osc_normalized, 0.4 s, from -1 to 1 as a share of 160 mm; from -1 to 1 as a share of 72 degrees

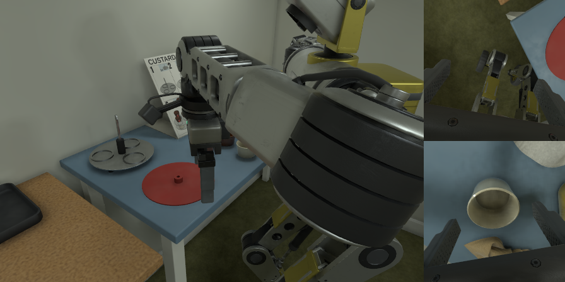R -116 -797 58, -18 -17 -97, 70 -72 0, 95. L 310 210 171, 0 0 -100, 18 -98 0, 110. Base. Camera 276 634 463, 4 -89 -46, -100 -4 0

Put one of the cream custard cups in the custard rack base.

[-0.001, -0.001, -0.128, 0.000, 0.000, 0.000, -0.73, 0.000, 0.000, 0.000, 0.000, 0.000, 0.000, -1.00, 0.000, 0.000, 0.000]
